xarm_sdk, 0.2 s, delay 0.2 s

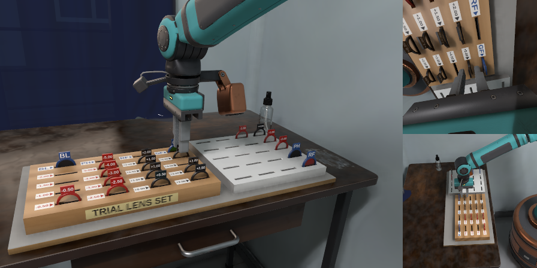R 664 94 73, 0 0 -100, 100 1 0, 22. Camera 68 317 338, 85 -39 -35, -40 -92 4
arm.set_servo_cartesian([664.1, 94.0, 73.1, -180.0, 0.0, 90.7])
arm.set_gripper_position(171)

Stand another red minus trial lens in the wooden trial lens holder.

arm.set_servo_cartesian([679.2, 59.1, 104.4, -180.0, 0.0, 90.7])
